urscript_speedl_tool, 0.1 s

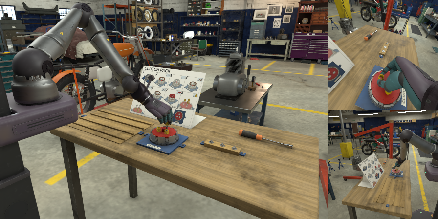R 11 404 952, 23 90 37, 84 1 -54, 6, tips 16 32 125, 15 60 126, 7 45 63, -10 43 55, -22 42 51. Base. Camera 489, 0 34 94, 100 0 0

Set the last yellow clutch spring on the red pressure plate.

speedl(in_tool([-0.008, -0.002, 0.010, -0.03, -0.03, -0.01]), a=5)
rq_move(255)
set_thumb([0.000, 0.000, 0.000])
set_index([0.000, 0.000, 0.000])
set_middle([0.000, 0.000, 0.000])
set_ring([0.000, 0.000, 0.000])
set_little([0.000, 0.000, 0.000])
set_base([0.000, 0.000, 0.00])
